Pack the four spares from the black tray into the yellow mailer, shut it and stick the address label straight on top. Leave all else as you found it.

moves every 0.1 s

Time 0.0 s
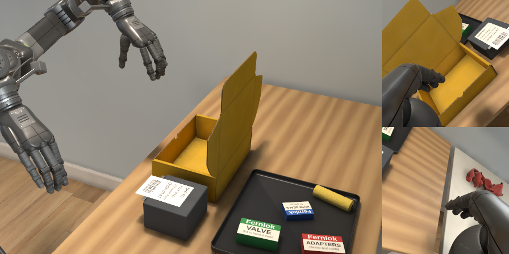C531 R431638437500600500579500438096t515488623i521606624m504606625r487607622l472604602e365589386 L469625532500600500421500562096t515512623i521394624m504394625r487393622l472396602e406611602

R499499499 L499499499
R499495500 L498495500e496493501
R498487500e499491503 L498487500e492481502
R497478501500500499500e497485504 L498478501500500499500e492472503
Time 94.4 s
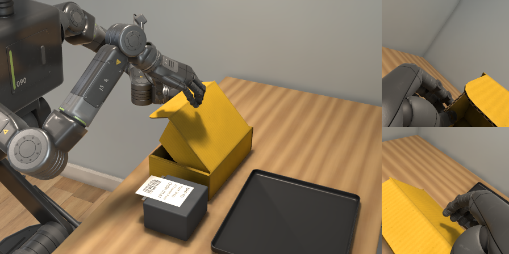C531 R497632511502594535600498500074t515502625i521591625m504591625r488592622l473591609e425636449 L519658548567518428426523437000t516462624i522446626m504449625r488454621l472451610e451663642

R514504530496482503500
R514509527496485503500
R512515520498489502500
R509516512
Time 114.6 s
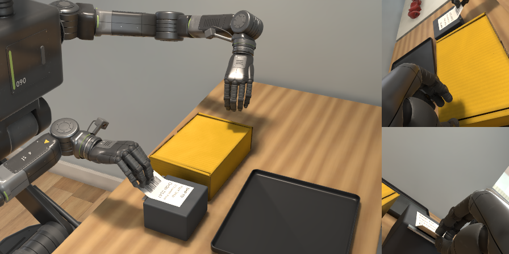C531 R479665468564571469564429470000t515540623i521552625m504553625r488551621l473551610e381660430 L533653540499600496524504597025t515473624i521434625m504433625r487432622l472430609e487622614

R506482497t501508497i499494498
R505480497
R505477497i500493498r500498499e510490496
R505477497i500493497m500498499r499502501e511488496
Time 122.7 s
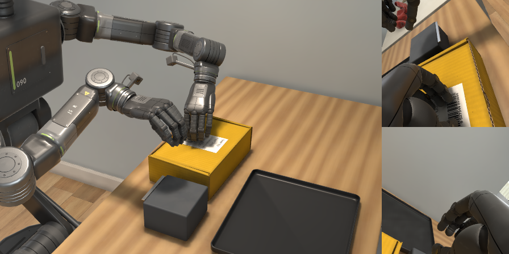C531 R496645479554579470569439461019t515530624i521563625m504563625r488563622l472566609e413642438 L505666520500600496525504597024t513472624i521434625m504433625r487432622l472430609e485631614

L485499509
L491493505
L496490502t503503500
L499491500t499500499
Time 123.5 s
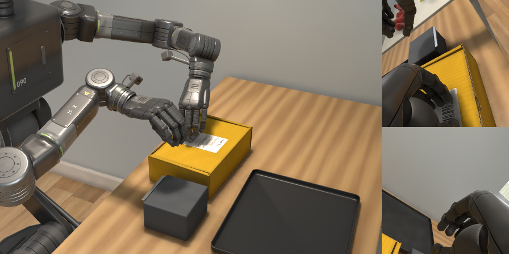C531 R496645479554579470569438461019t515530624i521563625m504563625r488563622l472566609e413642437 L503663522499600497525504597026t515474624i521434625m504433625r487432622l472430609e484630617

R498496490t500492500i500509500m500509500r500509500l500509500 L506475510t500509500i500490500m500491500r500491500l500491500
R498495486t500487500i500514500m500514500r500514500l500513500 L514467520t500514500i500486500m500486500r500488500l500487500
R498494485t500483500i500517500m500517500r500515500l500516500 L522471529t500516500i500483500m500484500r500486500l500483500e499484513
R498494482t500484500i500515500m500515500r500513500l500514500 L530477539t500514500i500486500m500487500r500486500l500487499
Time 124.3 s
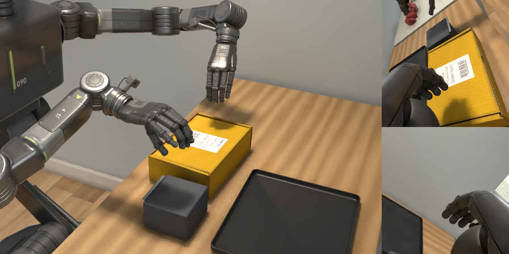C531 R496641466554579470569438461065t515507625i521587625m504586625r488587622l473586610e405639430 L523647549499600496525504597070t515496624i521411625m504411625r487411622l473410609e482622626

R498495487l500503499 L529489536
R498496489 L523491529
R498496490 L517493522
R498497494 L509496511
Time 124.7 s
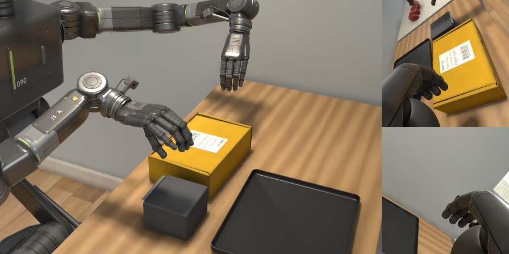C531 R495640462554579470569438461065t515506625i521587625m504586625r488588622l473588610e403638428 L532645560499600496525504597070t515496624i521411625m504411625r487411622l473410609e482620627

hold
L499499500
hold
hold
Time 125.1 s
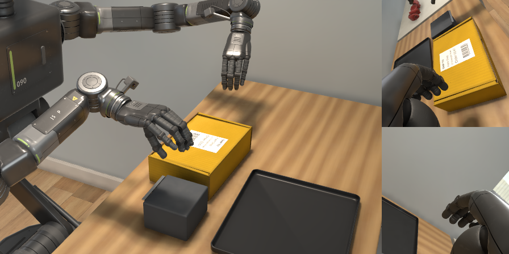C531 R495640462554579470569438461065t515506625i521587625m504586625r488588622l473588610e402638427 L532645560499600496525504597070t515496624i521411625m504411625r487411622l473410609e483620627

hold
hold
hold
hold
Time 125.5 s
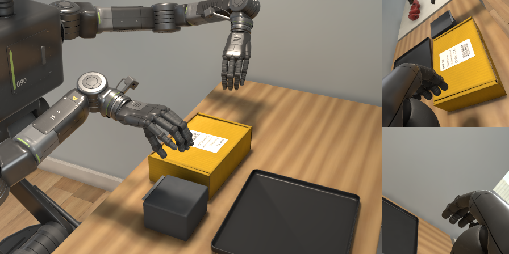C531 R495640462554579470569438461065t515506625i521587625m504586625r488588622l473588610e402638427 L532645560499600496525504597070t515496624i521411625m504411625r487411622l473410609e483620627

done
